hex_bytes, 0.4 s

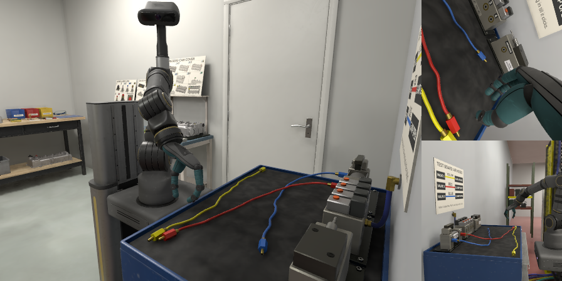R -58 225 494, -14 97 -22, 88 2 -48, 29, tips 12 18 104, 18 59 105, 3 60 105. Base. Camera 324, 0 20 98, 100 0 0

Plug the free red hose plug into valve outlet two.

84A786AD875E7D5846A28800800800800800800800800800800800800
